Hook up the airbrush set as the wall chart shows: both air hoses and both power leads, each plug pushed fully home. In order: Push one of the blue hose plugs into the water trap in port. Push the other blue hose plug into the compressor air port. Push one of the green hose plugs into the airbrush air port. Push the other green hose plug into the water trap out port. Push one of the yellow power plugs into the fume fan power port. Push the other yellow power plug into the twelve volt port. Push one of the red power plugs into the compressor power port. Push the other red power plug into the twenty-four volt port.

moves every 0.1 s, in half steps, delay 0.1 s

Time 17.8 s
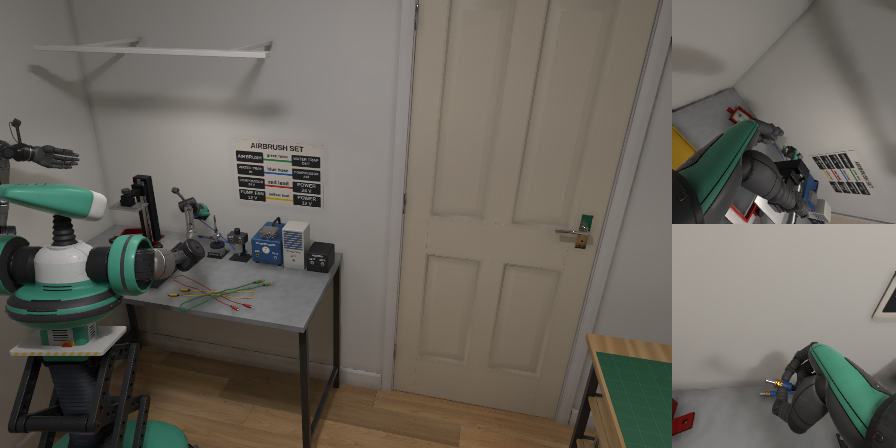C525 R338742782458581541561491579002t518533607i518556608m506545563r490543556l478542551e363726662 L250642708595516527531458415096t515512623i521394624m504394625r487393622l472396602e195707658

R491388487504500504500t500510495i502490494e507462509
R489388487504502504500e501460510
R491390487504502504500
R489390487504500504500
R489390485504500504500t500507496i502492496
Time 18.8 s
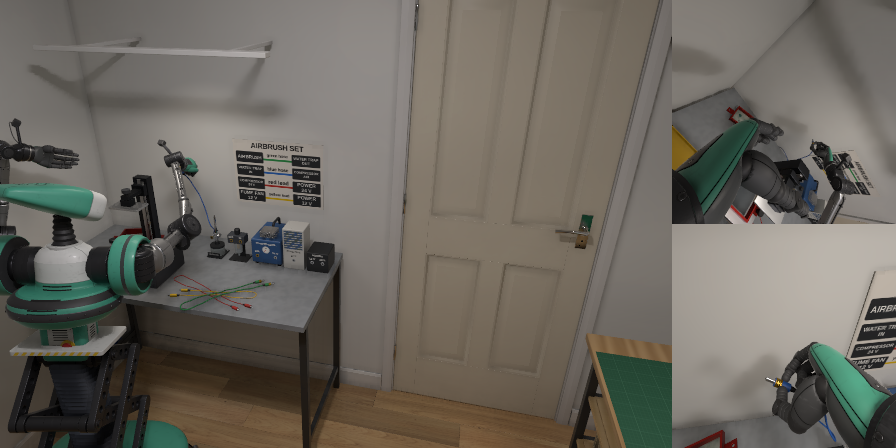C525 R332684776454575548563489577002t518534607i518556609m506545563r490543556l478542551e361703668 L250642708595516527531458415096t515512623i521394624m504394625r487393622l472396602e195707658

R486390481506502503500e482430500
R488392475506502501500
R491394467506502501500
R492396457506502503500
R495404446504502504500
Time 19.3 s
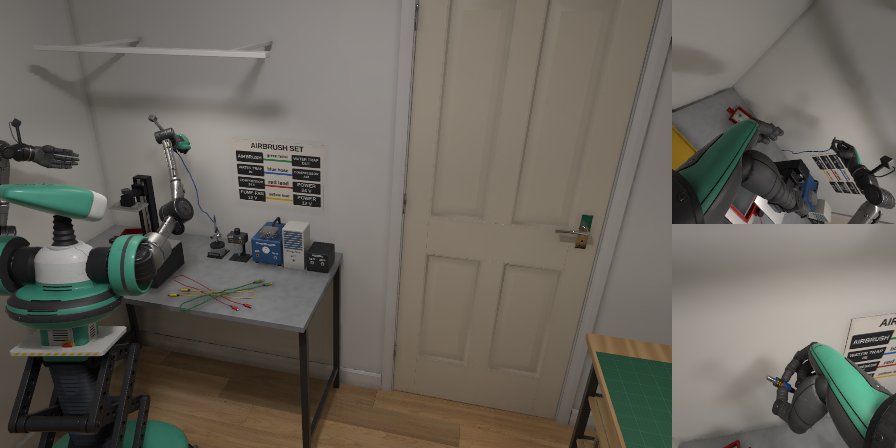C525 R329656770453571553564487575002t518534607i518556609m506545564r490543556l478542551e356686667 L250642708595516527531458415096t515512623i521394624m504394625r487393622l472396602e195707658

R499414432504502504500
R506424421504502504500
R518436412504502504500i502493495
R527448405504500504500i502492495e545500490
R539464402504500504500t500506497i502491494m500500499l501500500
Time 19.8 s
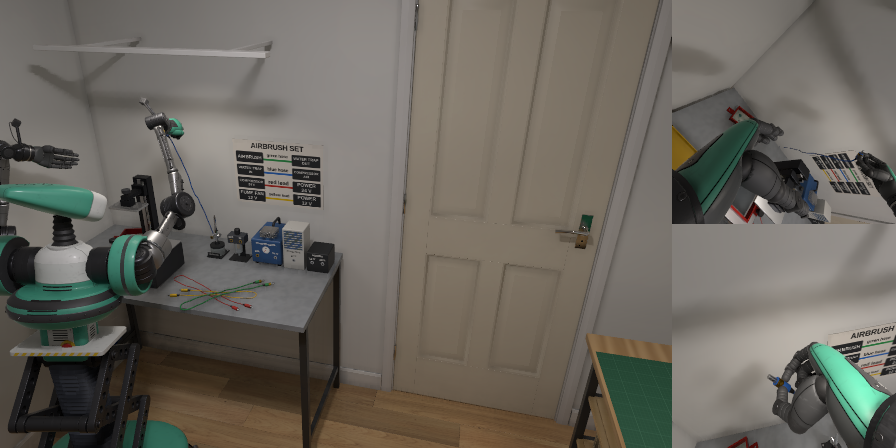C525 R331636751452567557566485573002t518534607i519556609m506545564r490543556l478542551e359679665 L250643708595516527531458415096t515512623i521394624m504394625r487393622l472396602e195707658

R549476403504502504500t500507497i501490494
R557488404504502504500t500508496i501489493
R563496408t500509496
R570504411502500502500
R572506415502500502500e566524472
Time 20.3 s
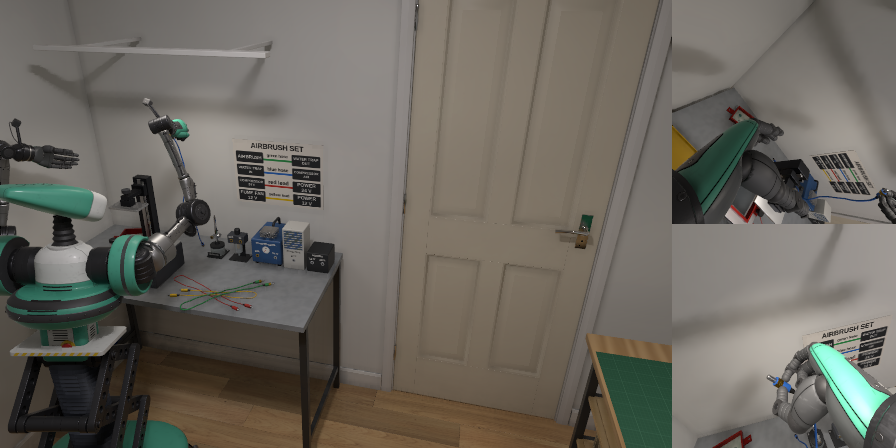C525 R344631726451562561568484572002t518534607i518556609m506545563r490543556l478542551e373684662 L250643708595516527531458415096t515512623i521394624m504394625r487393622l472396602e195707658

R576510416502500504500i503489492e588520451
R579512418502500504500e600512432
R579516420502500502500e601512418
R575514422502500502500e594514409
R560512436502500502500e576510412
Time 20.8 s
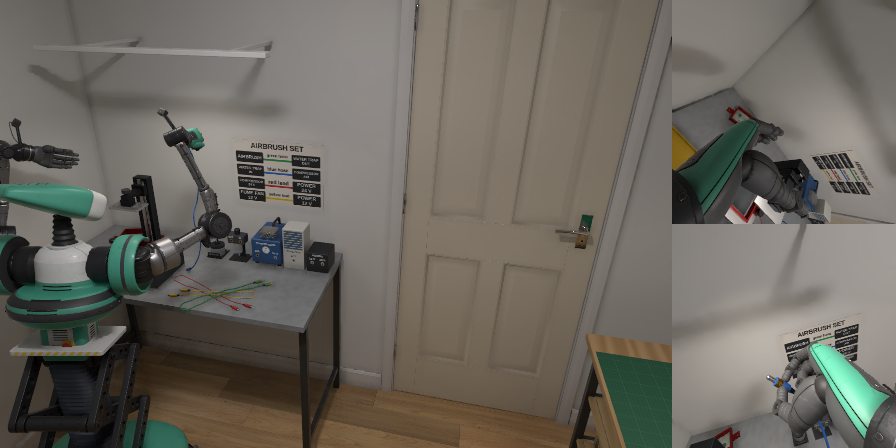C525 R363633705450558564569483570002t518534607i518556609m506545563r490543556l478542551e395689648 L251642708595516527531458415096t515512623i521394624m504394625r487393622l472396602e195707658

R546508451502500502500e553508429
R526504473t501508497i502490494l500500499e528506459
Rt501507497i502491494e510500483
Rt500504498i501494496r500500499
hold
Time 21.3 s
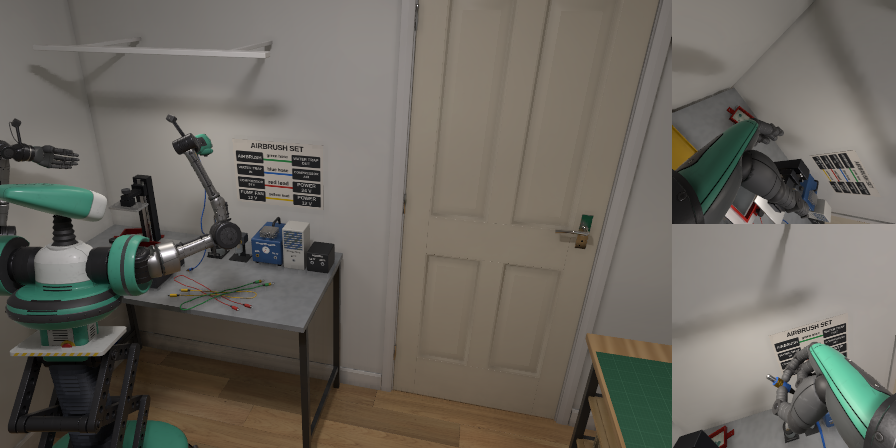C525 R371635696449557565569482570002t518534607i519556609m506545563r490543556l478542551e407691633 L250642708595516527531458415096t515512623i521394624m504394625r487393622l472396602e195707658

Rr500500501l501500501
Rm500500501r500500501
R502500498
R502500498
hold
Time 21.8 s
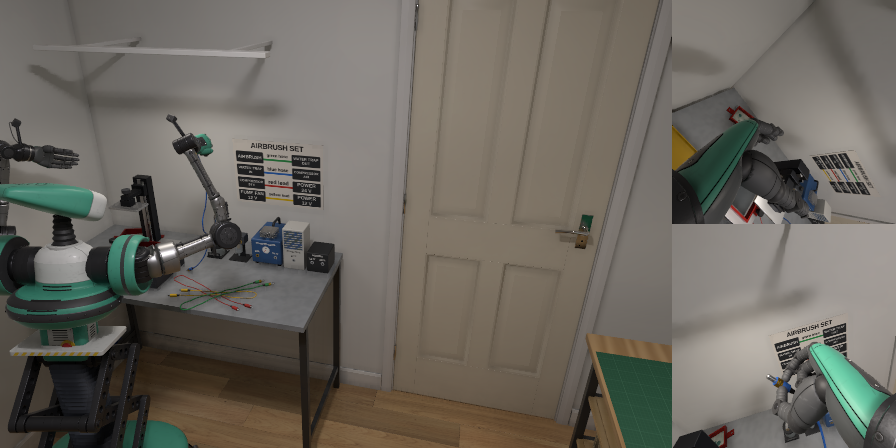C525 R372635696449557565569482570002t518534607i518556609m506545563r490543557l478542551e407691633 L250642708595516527531458415096t515512623i521394624m504394625r487393622l472396602e195707658

hold
hold
hold
R511524493498504502500
R523552488496510504500
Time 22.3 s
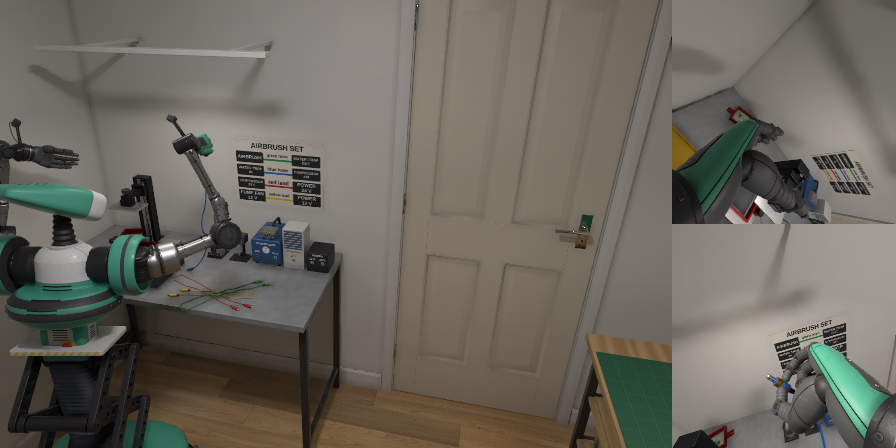C525 R372635696449557565569482570002t518534607i518556609m506545563r490543557l478542551e407691633 L250642708595516527531458415096t515512623i521394624m504394625r487393622l472396602e195707658

R533570485496514504500
R536574482494516505500i502492495
R533570483494516505500t500506497i502491494e534516392 Le500502500
R521554486494514505500t500507497i502490493m500500499r500500499e520508418 Le500502500
R515544489494512503500t500508497i502489493
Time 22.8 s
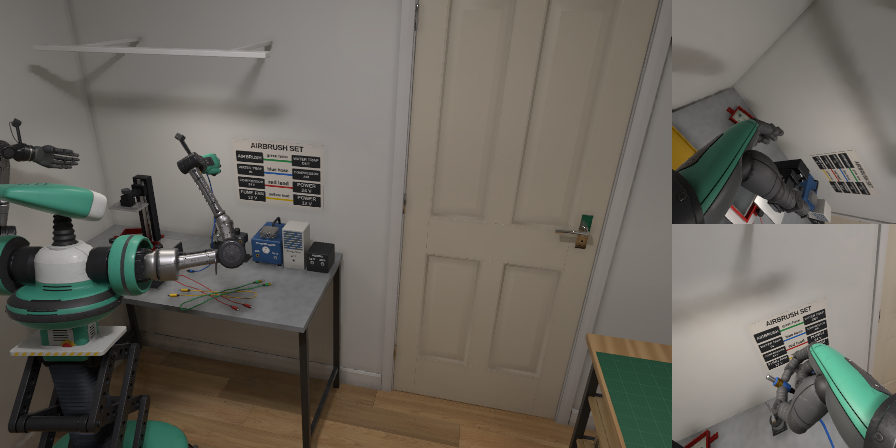C525 R380652692456557569579488560002t518534607i519556609m506545564r490543557l478542551e416699612 L251642708595516527531458415096t515512623i521394624m504394625r487393622l472396602e195707658

R515544492494512503500t500509496i503489492
R520546494494514503500i502489493
R527560489492520503500
R534582483488528505500i502489492e487570509
R536598482487534507500l500500499e492564481
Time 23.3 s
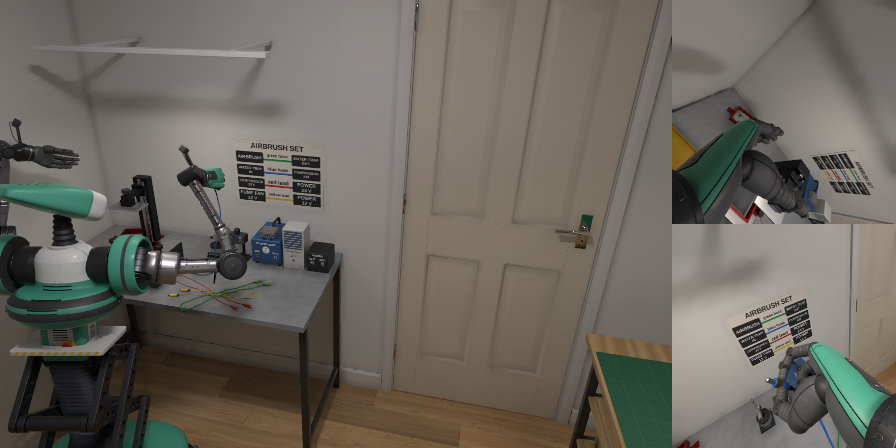C525 R385666690464559572587493549001t517533607i525554608m506545563r490543556l478542551e415711614 L250643708595516527531458415096t515512623i521394624m504394625r487393622l472396602e195707658

R533604487483536508500t502509496i497490493e498546458
R527606493480534506500e500530454
R522606500478534504500e502514458
R515606507476532504500e505502467
R511604513475530506500e506486477
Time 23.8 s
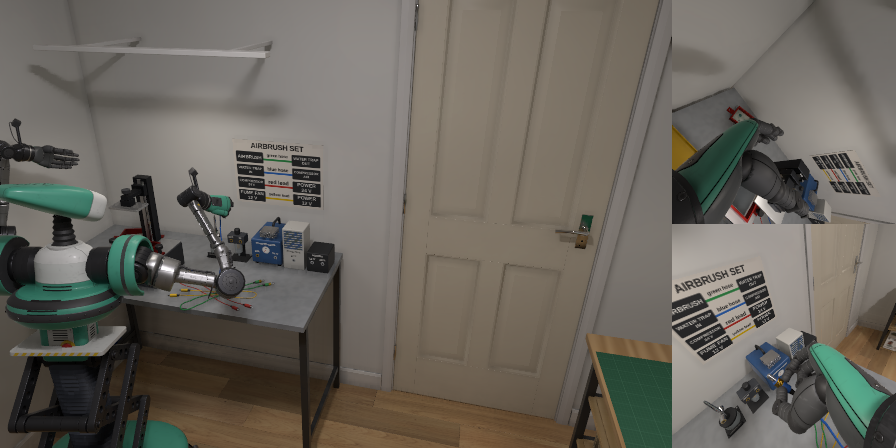C525 R394696688484570570598504518002t518533607i519555608m506545562r490543556l478542550e414723604 L250642708595516527531458415096t515512623i521394624m504394625r487393622l472396602e195707658

R506604518473528507500e512464481
R502604518471526507500e513444493
R494600519469522507500
R490594517467518509500
R487588515465514511500
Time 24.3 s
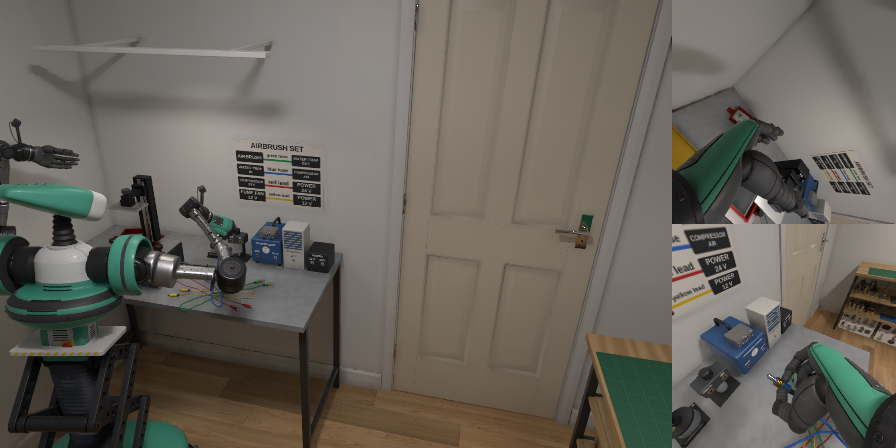C525 R394721692493584554599511496002t518533607i519555608m506545562r490543556l478542550e416713602 L250642708595516527531458415096t515512623i521394624m504394625r487393622l472396602e195707658

R487582509465514513500e491342527
R485574509463512514500e476354542
R481570516463508516500e464392564
R485566532465506515500
R492564545465504513500
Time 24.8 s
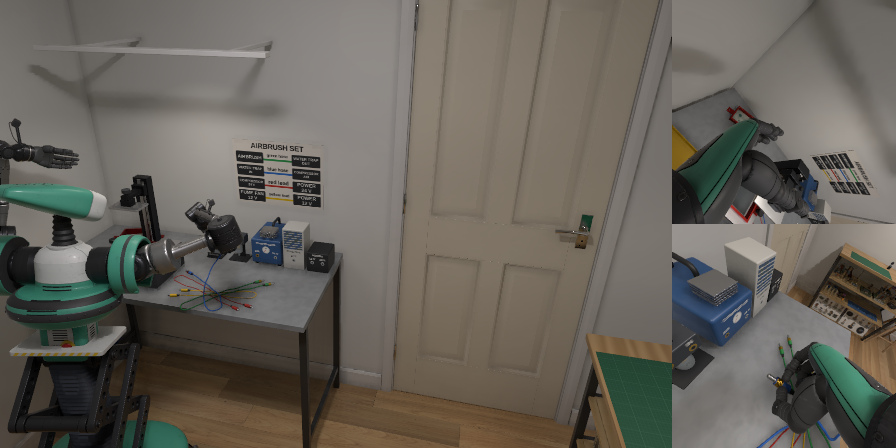C525 R390743694487596526596518480002t518533607i519555608m506545562r490543556l478542550e413679612 L250642708595516527531458415096t515512623i521394624m504394625r487393622l472396602e195707658

R499552552473502511500
R505534550483500508500
R505516532490500505500
R503504512
R500498502
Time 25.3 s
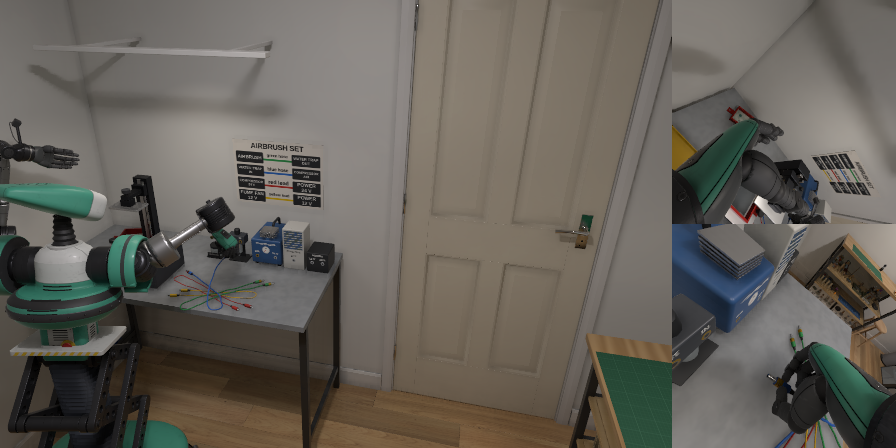C525 R390753705481598508594520474002t519533607i519555608m506545562r490543556l478542550e402671631 L250643708595516527531458415096t515512623i521394624m504394625r487393622l472396602e195707658

Rt500506498i502492495
Rt499504499i501494496
Rl500500501
Rt500504498m500500501
Rr500500501
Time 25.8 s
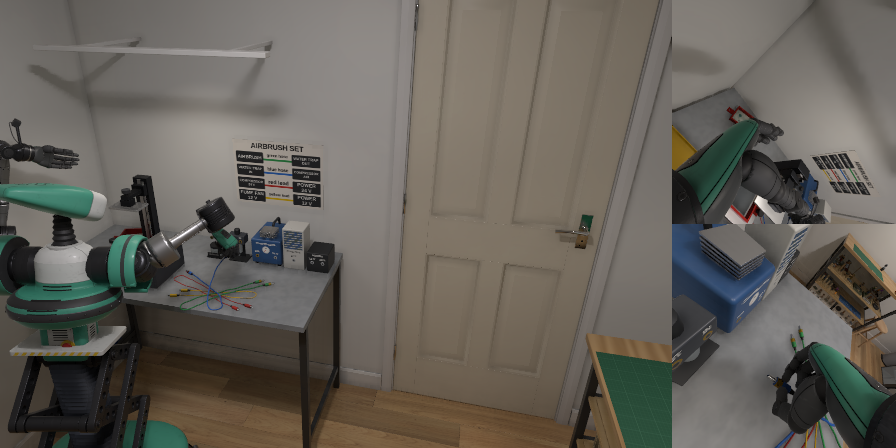C525 R390753705481598509594521474002t518533608i519555608m506545563r490543556l478542551e402672631 L250643708595516527531458415096t515512623i521394624m504394625r487393622l472396602e195707658

hold
R498500500
hold
hold
R506496516500498500500
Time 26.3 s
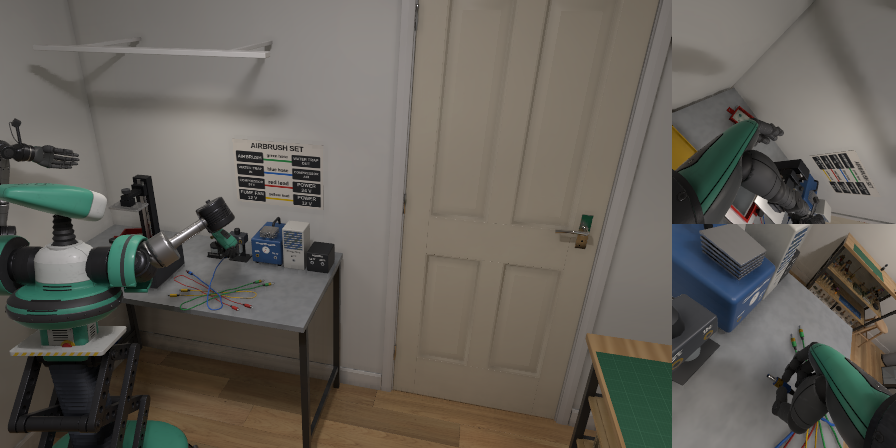C525 R390753705481598509594521474002t518533607i519555608m506545563r490543557l478542551e402672632 L250642708595516527531458415096t515512623i521394624m504394625r487393622l472396602e195707658

R509496531
R512496539502498500500
R512496539
R512494539
R512494539502498500500
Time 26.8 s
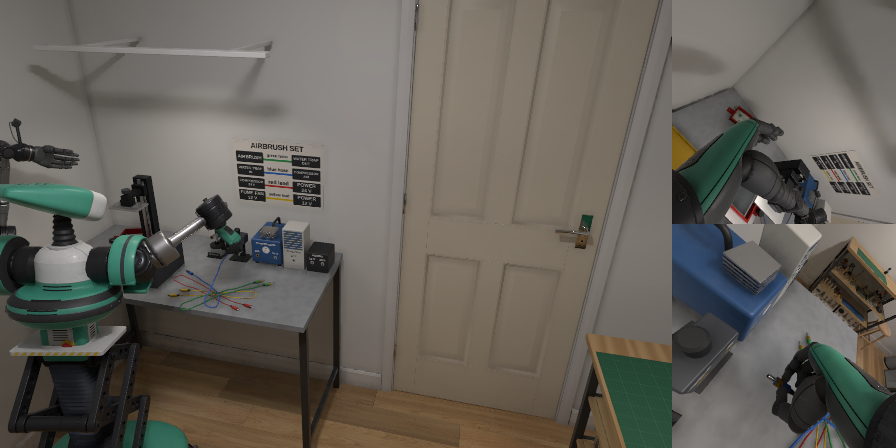C525 R392752714481598509595521476002t518533607i519555608m506545563r490543557l478542551e398672638 L250642708595516527531458415096t515512623i521394624m504394625r487393622l472396602e195707658

R512494539
R510494539
R509496535502500500500
R509496531
R506496518502498500500
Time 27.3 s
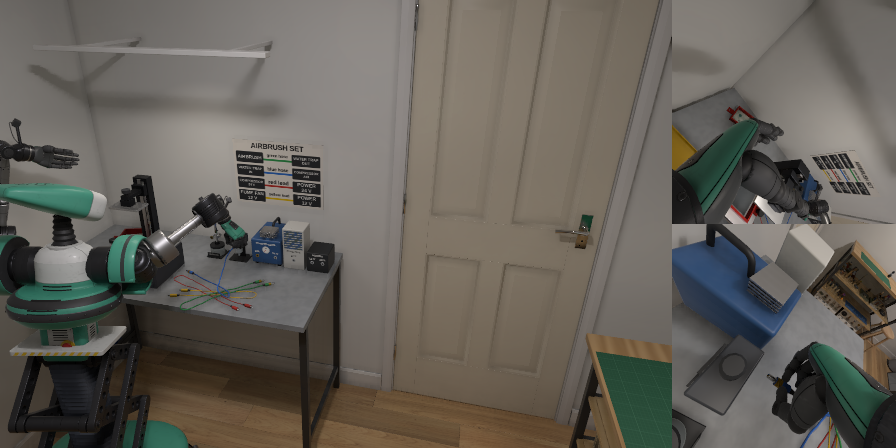C525 R395751723481598510595521477002t518533607i519555608m506545563r490543557l478542551e394673643 L250643708595516527531458415096t515512623i521394624m504394625r487393622l472396602e195707658

R503498506
hold
hold
hold
R502500504500502498500
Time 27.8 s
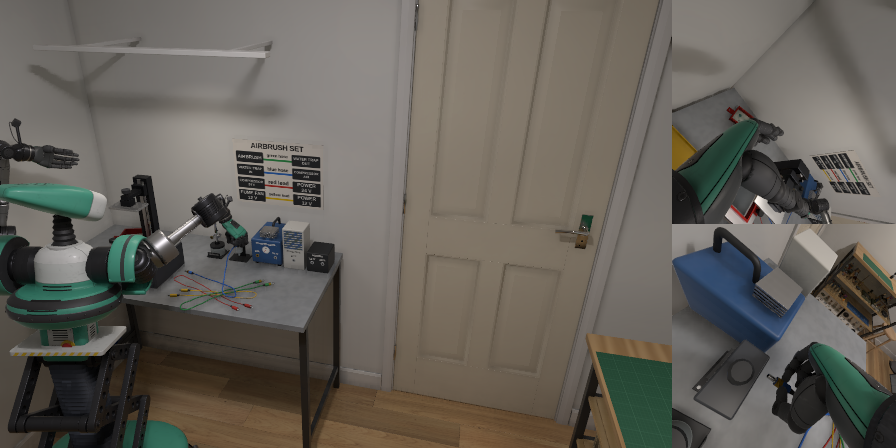C525 R395751725481598510595521478002t518533607i519555608m506545563r490543557l478542551e393673644 L250642708595516527531458415096t515512623i521394624m504394625r487393622l472396602e195707658

R505500508
R503500510
R503498510
R503498510
R503500512
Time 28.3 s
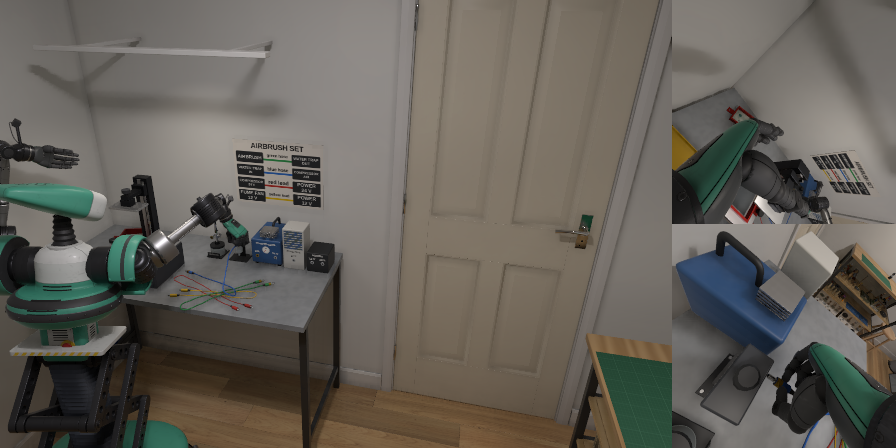C525 R396751727481598510595521477002t518533607i519555608m506545563r490543557l478542551e391674646 L250643708595516527531458415096t515512623i521394624m504394625r487393622l472396602e195707658

R505502510
R505500510
hold
hold
R502500502t501505498i502493495
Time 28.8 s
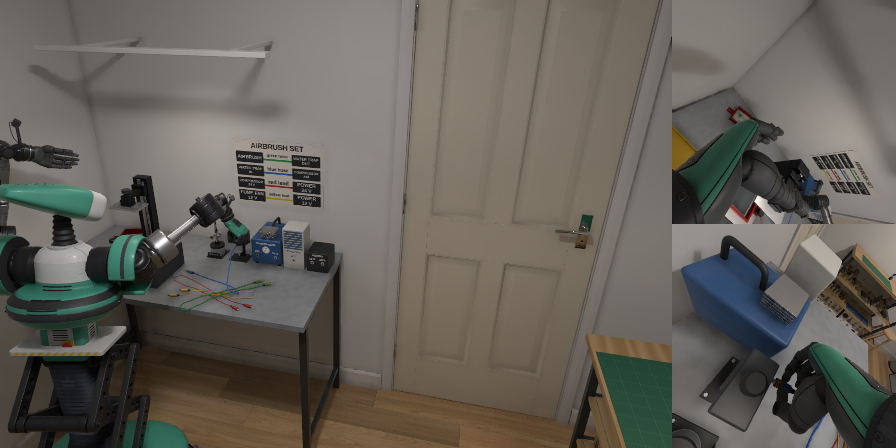C525 R397751729481598510595520477002t518533607i519555608m506545563r490543557l478542551e390675648 L250642708595516527531458415096t515512623i521394624m504394625r487393622l472396602e195707658

Rt501506497i502492494r500500499
Rt501507497i502491494
Rt501508497i501490494m500500499
Rt501509496i501489493
R500498504t502514493i503485490
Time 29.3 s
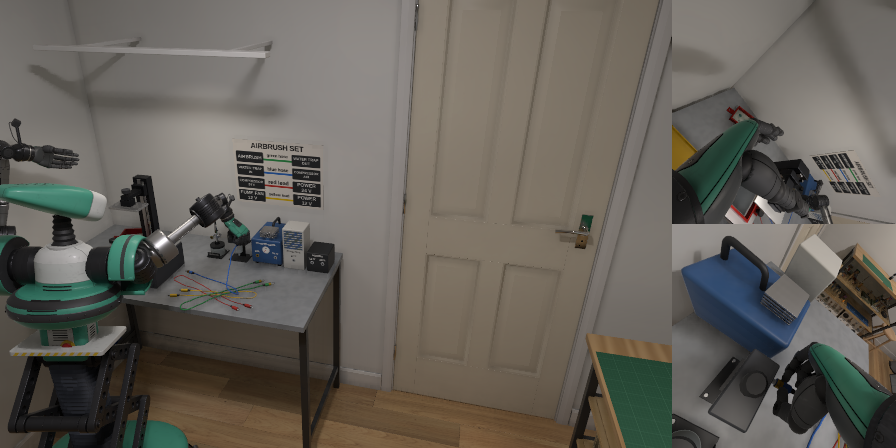C525 R397751729481598510595520477002t517533607i520555608m506545563r490543556l478542551e390675648 L250642708595516527531458415096t515512623i521394624m504394625r487393622l472396602e195707658

R503498508t503517491i503484488
R501496512502500500500i499483487
R501498512t505518491i502483487
R504498516
R506500518
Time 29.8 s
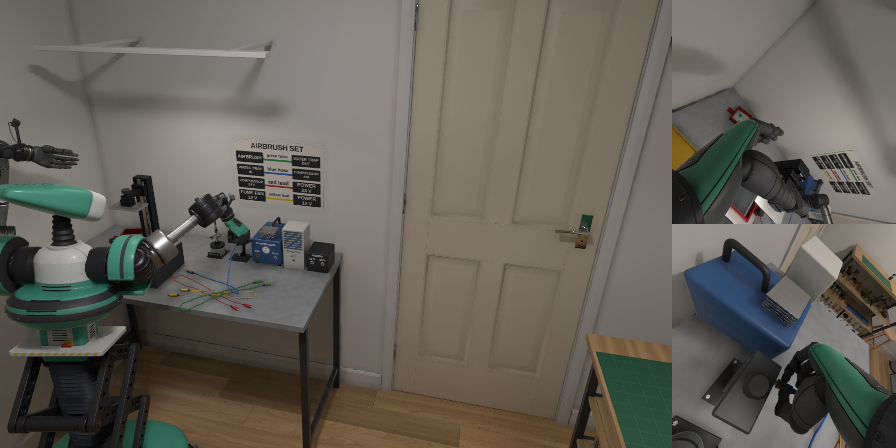C525 R397751730482598511595520477001t515534607i519555609m506545562r490543556l478542551e389676649 L250642707595515527531458415096t515512623i521394624m504394625r487393622l472396602e195707658

R506500520
R506500520
R506498520
R506496520
R506496520t506518489i504483488
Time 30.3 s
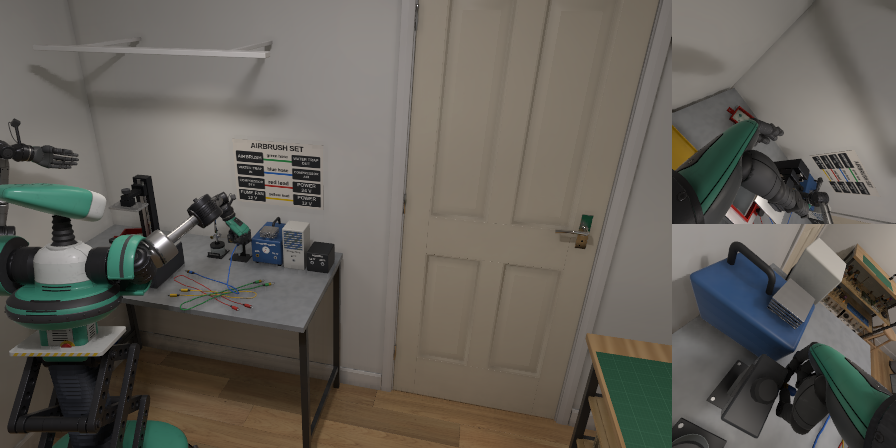C525 R398752733482598510595520477001t513534608i519555609m506545562r490543556l478542551e387677651 L250642707595515527531458415096t515512623i521394624m504394625r487393622l472396602e195707658

hold
hold
hold
R504496504t505513493i503488492
R502496498t502504498i501496498
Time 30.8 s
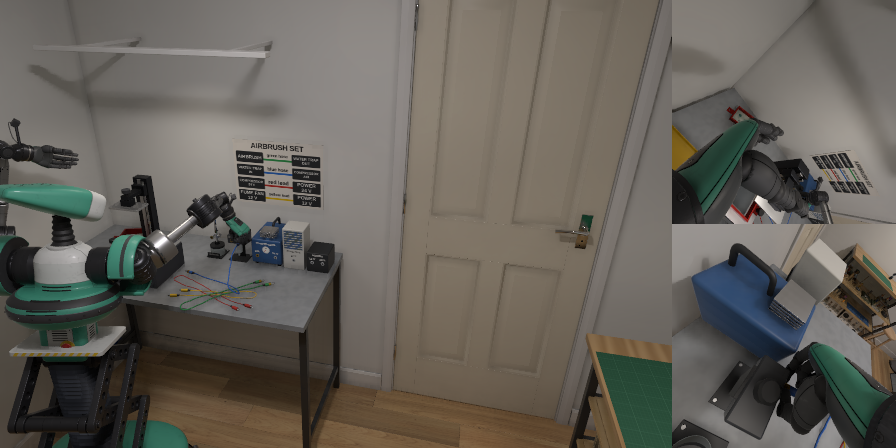C525 R398752733482598511595520477001t513534607i518555609m506545562r490543556l478542551e387677651 L250642707595515527531458415096t515512623i521394624m504394625r487393622l472396602e195707658

R502496496t500499500i500501500
R501496492t500498500
R496498474t500498500i500502500
R488502455t500497500i500503500
R488502463t501494500i499508499m500499502r500499502l500499501
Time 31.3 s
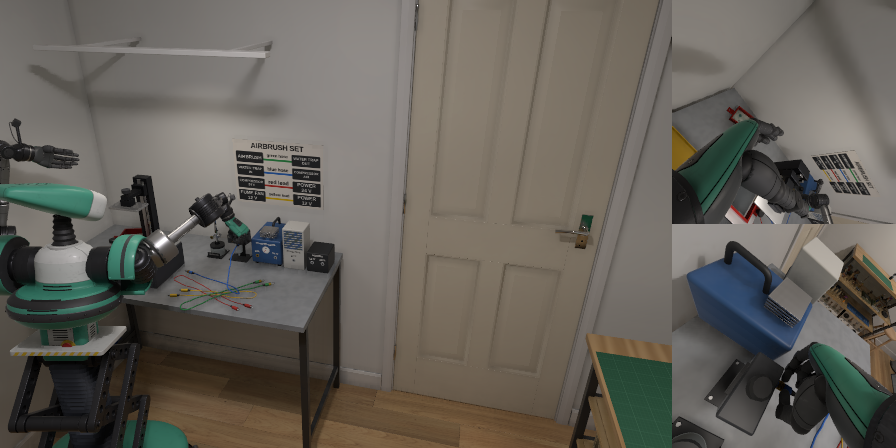C525 R397751730482598511595520477004t513531608i518557610m506545562r490543556l478542551e389675649 L250643708595516527531458415096t515512623i521394624m504394625r487393622l472396602e195707658

Rt502495499i499509499m500499506r500500504l501498503
Rt503498499i499507499m500499509r500499503l501498505
R500500500t503501499i500503499m500500508r500498506l501499503
R500500500m500500505
R496506500498500500500t502501500m500500503r500500504l500500502
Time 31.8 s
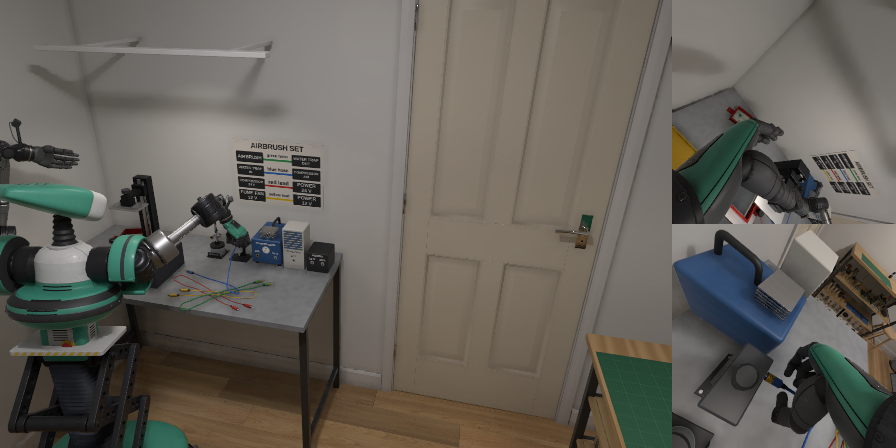C525 R396752726482598511595520477012t516528606i518566608m506543572r490540563l479540556e392674645 L250643708595516527531458415096t515512623i521394624m504394625r487393622l472396602e195707658

R492510503r500500502
R492508503r500500502
R498502500l500500502
hold
hold
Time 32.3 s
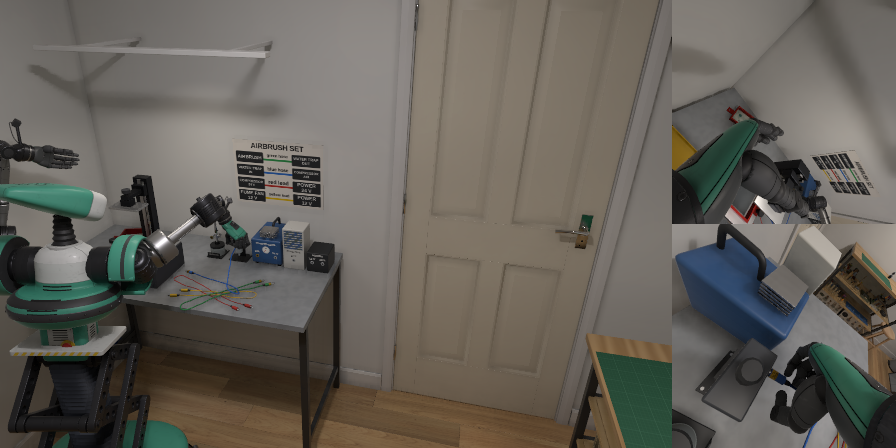C525 R395753727482598510595520477012t517528607i518566608m506543574r490540565l478540558e391674647 L250643708595516527531458415096t515512623i521394624m504394625r487393622l472396602e195707658

hold
Rl501499501
Rt500505500i500495500
hold
Ri500495500
Ri501495500
Rt500501500i501495500
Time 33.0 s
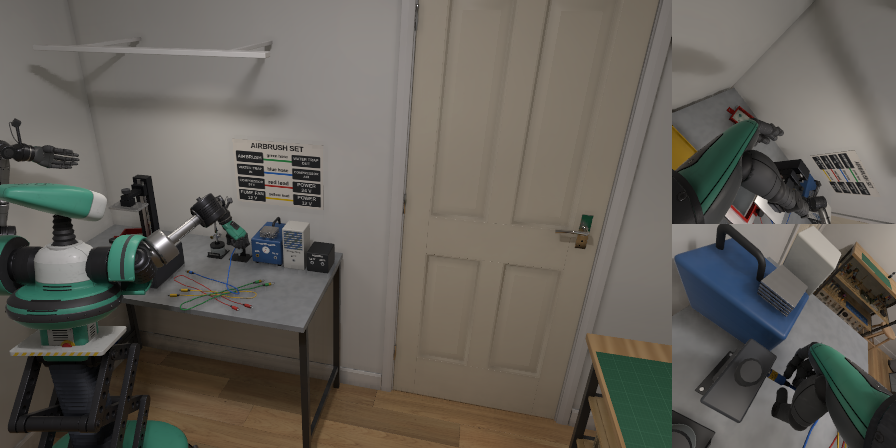C525 R395753727482598510595520477005t518532607i518562608m506543574r490540566l479539560e391674646 L250642708595516527531458415096t515512623i521394624m504394625r487393622l472396602e195707658

Rt500501500i501495500
Rt500503500i500497500
Rt500503500i500501500
Rt500500499i500499499
Rt501503497i501494497m500500499r500500499l500500499
